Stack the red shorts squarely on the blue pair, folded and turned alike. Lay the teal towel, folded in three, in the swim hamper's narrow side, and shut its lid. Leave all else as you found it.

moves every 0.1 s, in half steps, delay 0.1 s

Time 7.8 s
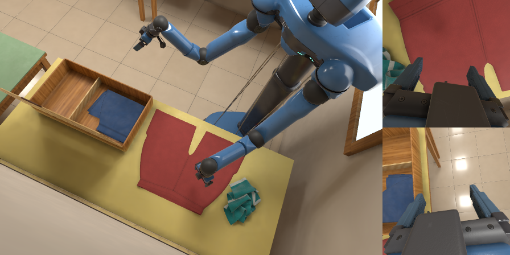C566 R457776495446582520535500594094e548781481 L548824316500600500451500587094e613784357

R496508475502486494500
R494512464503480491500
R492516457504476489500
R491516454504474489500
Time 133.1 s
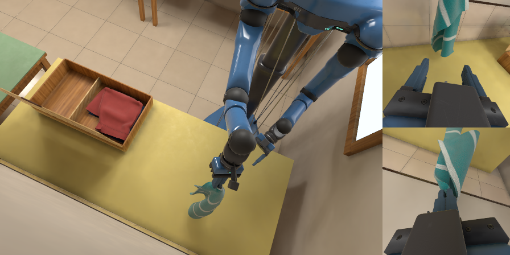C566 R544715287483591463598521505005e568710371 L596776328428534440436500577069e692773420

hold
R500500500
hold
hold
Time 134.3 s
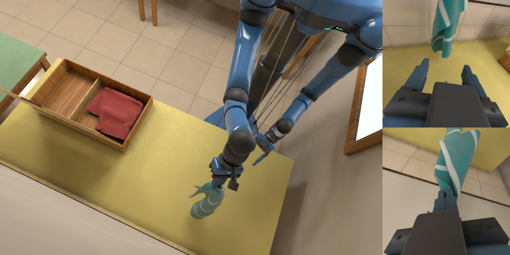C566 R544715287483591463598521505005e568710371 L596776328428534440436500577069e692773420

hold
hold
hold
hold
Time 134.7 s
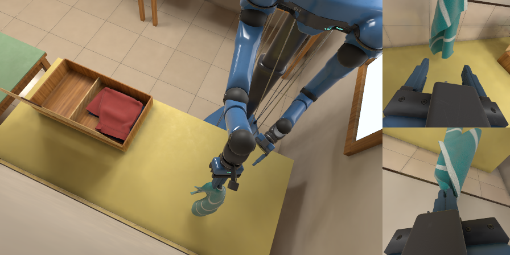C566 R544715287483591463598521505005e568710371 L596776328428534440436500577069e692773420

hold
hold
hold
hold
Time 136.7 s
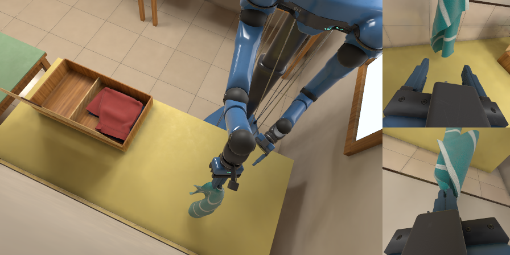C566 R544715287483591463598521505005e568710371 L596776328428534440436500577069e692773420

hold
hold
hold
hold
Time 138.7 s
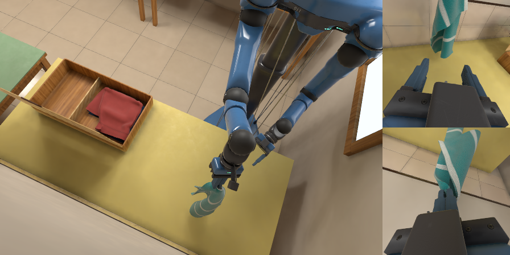C566 R544715287483591463598521505005e568710371 L596776328428534440436500577069e692773420

hold
hold
hold
hold
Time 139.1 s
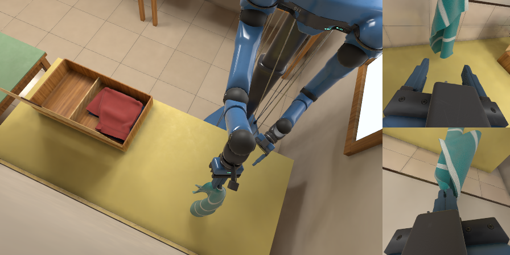C566 R544715287483591463598521505005e568710371 L596776328428534440436500577069e692773420

hold
hold
hold
hold
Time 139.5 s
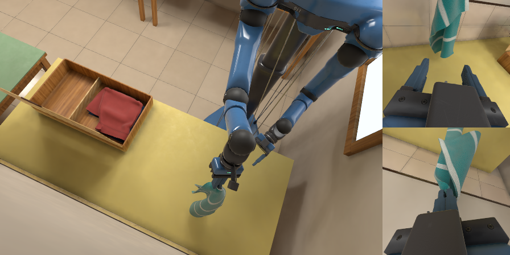C566 R544715287483591463598521505005e568710371 L596776328428534440436500577069e692773420

hold
hold
hold
hold
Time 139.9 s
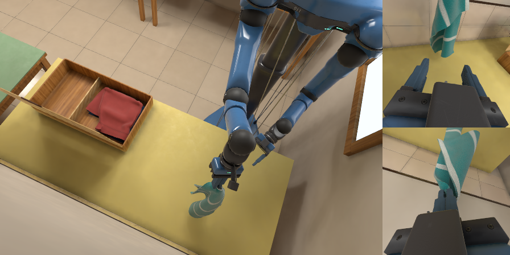C566 R544715287483591463598521505005e568710371 L596776328428534440436500577069e692773420

hold
hold
hold
hold
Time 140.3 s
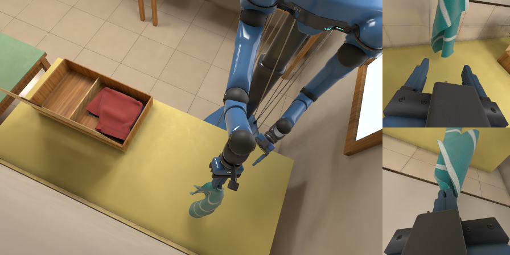C566 R544715287483591463598521505005e568710371 L596776328428534440436500577069e692773420

hold
hold
hold
hold
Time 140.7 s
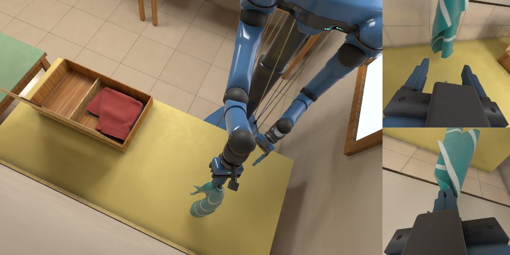C566 R544715287483591463598521505005e568710371 L596776328428534440436500577069e692773420

hold
hold
hold
hold
R501500503504500501500
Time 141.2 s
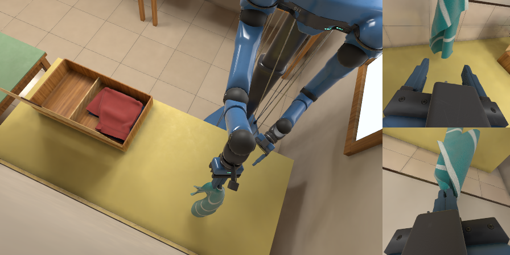C566 R544715287483591463598521505005e568710371 L596776328428534440436500577069e692773420

R502502505507500505500
R504502506510500508500
R504502506513498511500
R504502506515498512500
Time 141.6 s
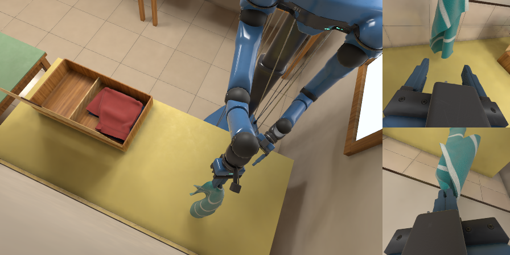C566 R545716288479593469597525507005e569708370 L596776328428534440436500577069e692773420

R506502506517498512500
R504500506517498512500
R504502508515498512500
R504502508515498512500
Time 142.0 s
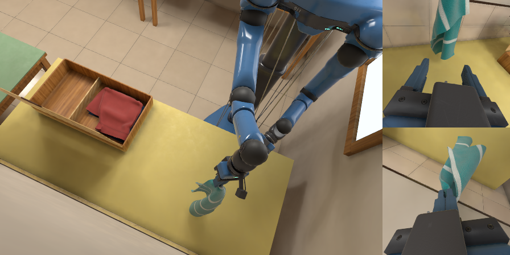C566 R545716289471594480594532513005e573704368 L596776328428534440436500577069e692773420

R504502508515498512500
R504500506515498512500
R506500506515498512500
R506500506515498512500
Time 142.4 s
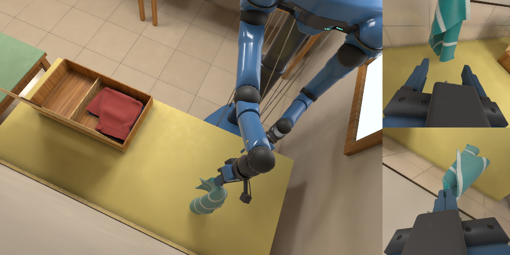C566 R546717290463592491591538518005e576699367 L596776328428534440436500577069e692773420

R504502506515498512500
R504500506515498512500
R504500506515498512500
R504498506512498509500
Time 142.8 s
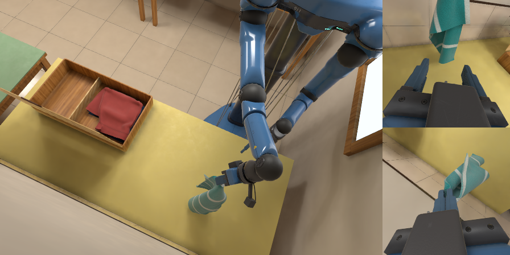C566 R547717292455589501587543524005e579694366 L596776328428534440436500577069e692773420

R502500505508498507500
R501500503
hold
hold
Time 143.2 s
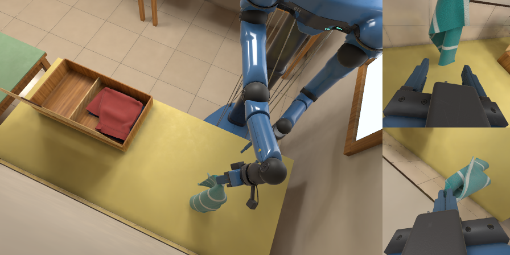C566 R548718292452587505585545527005e581691365 L596776328428534440436500577069e692773420

hold
hold
hold
hold
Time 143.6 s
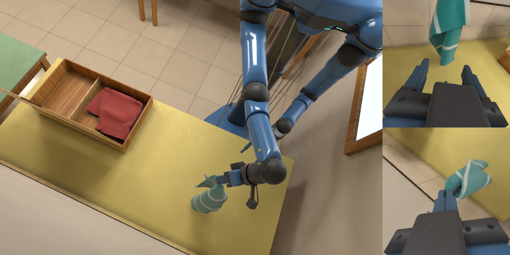C566 R548718292452587505585545527005e581691365 L596776328428534440436500577069e692773420

hold
hold
hold
hold
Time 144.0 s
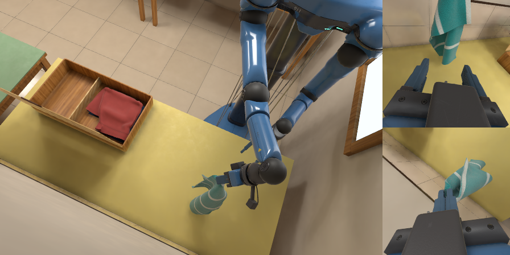C566 R548718292452587505585545527005e581691365 L596776328428534440436500577069e692773420

hold
hold
hold
hold
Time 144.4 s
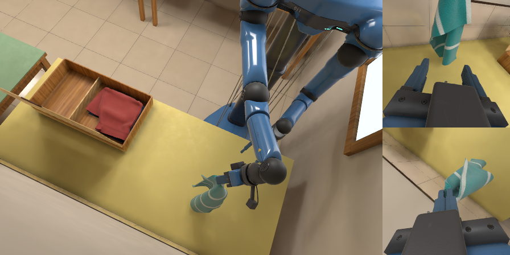C566 R548718292452587505585545527005e581691365 L596776328428534440436500577069e692773420

hold
hold
hold
hold
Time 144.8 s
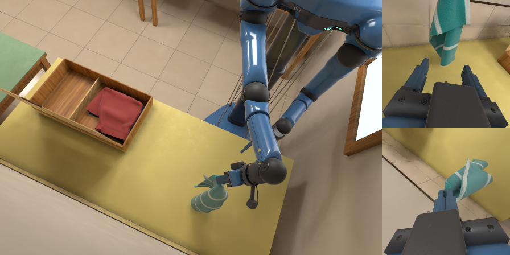C566 R548718292452587505585545527005e581691365 L596776328428534440436500577069e692773420

hold
hold
hold
hold
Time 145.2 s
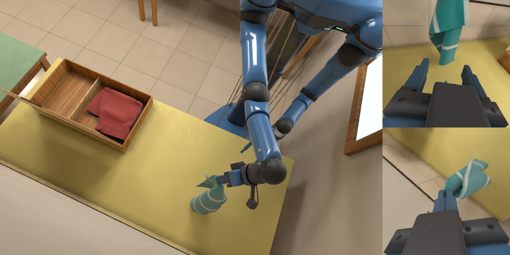C566 R548718292452587505585545527005e581691365 L596776328428534440436500577069e692773420

hold
hold
hold
hold
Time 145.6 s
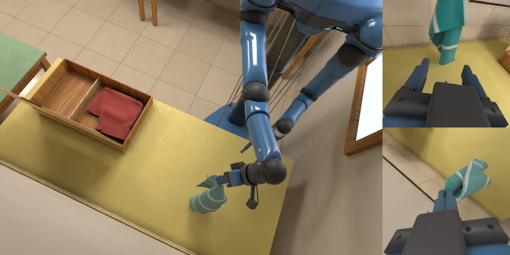C566 R548718292452587505585545527005e581691365 L596776328428534440436500577069e692773420

hold
hold
hold
hold
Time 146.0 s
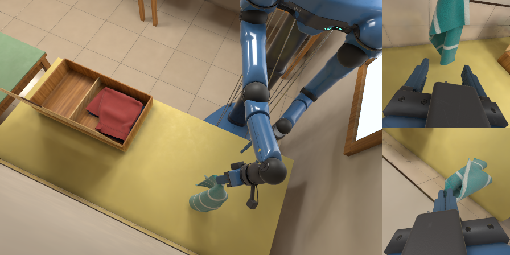C566 R548718292452587505585545527005e581691365 L596776328428534440436500577069e692773420

hold
hold
hold
hold
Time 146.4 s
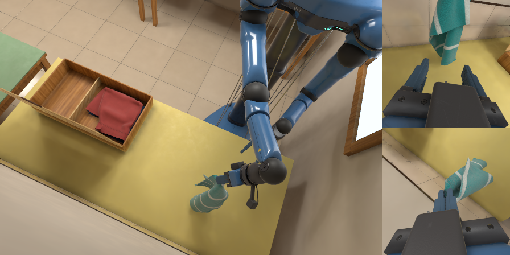C566 R548718292452587505585545527005e581691365 L596776328428534440436500577069e692773420

hold
hold
hold
hold
